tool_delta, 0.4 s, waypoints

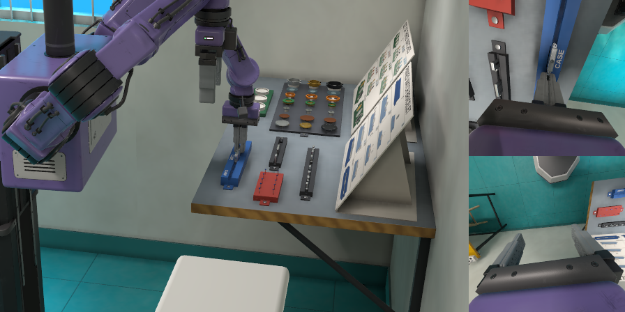R -29 476 1396, 0 100 0, 8 0 100, 94. L 44 828 1939, 0 100 0, -99 0 16, 4. Base. Camera 868, 1 40 91, 100 -3 0

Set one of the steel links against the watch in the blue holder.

R499500500 L504500502500500500496 B500500500
